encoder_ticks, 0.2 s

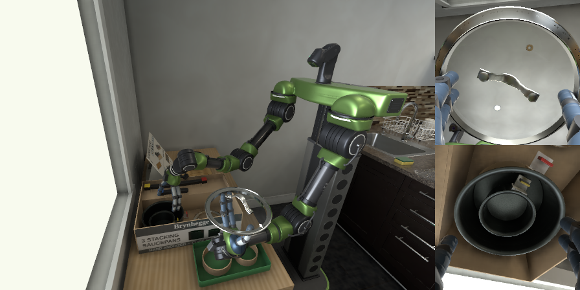R joints -25 47 66 -38 -91 -98, 751 18 161, 26 15 -95, -51 86 0, 124, tips 0 -71 146, 12 70 146, -12 70 146. L joints 9 17 79 -140 -87 86, 553 369 365, 0 0 100, -17 99 0, 122, tips 0 72 147, 12 -67 149, -12 -68 149. Torso joints 557. Base. Camera 730 784 768, -24 -88 -40, -97 25 3
1766,2588,2799,1615,1014,933,124,0,-71,146,12,70,146,-12,70,146,2151,2238,2942,458,1063,3027,122,0,72,147,12,-67,149,-12,-68,149,557,0,0,2048

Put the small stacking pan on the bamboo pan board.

1761,2645,2632,1609,1100,1007,123,0,-71,146,12,70,146,-12,70,147,2151,2237,2946,457,1065,3025,126,0,98,131,12,-90,138,-12,-90,138,557,0,0,2048
